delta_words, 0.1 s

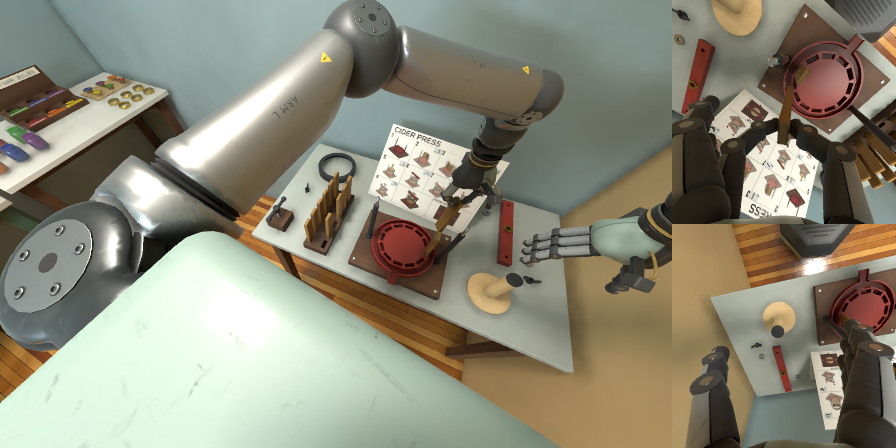R 463 424 163, -1 100 0, -85 -1 52, 126, tips 0 -75 145, 23 74 147, 0 74 147, -23 74 147. L 334 495 382, 9 100 0, -99 9 -9, 5, tips 0 13 144, 23 -78 144, 0 -10 146, -23 -89 140. Base. Camera 793, 0 85 53, 100 0 0

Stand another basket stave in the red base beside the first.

R left 2 up 1 away 1 tipaway 0i500500500m500500500r500500500 L left 2 down 56 away 2 tipaway 0 close 5t500477487i500500500m500536477r500499500 B500500500
